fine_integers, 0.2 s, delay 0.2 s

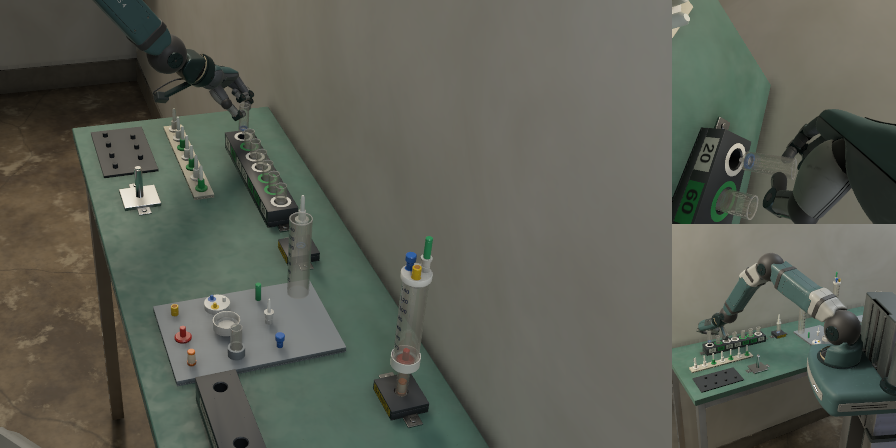R 502 -584 91, -10 -64 -76, 98 -20 4, 7, tips 18 31 106, 18 62 108, 7 45 65. Base. Camera -1209 -820 980, 83 2 -56, 6 -100 6
50241,-58423,9146,20086,16093,-7067,750,1772,3079,10638,1815,6184,10780,652,4474,6484,0,0,0

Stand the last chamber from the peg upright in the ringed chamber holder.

50250,-58338,8660,19845,15965,-7122,0,1753,3246,10534,1807,5807,10674,653,4424,6518,18,-1,0
